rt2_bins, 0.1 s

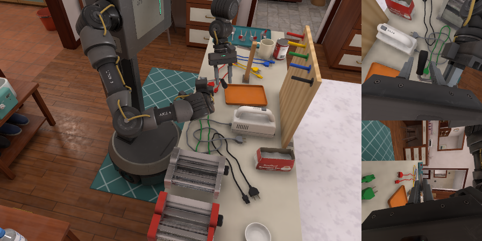R 421 -46 184, -41 89 -20, -24 10 96, 8. L 514 -38 217, 34 -37 -86, -82 -57 -7, 42. Camera 759 -851 888, -33 58 -74, 87 49 0

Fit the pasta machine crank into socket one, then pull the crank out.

0 128 128 128 128 128 128 254 127 129 131 128 128 128 158
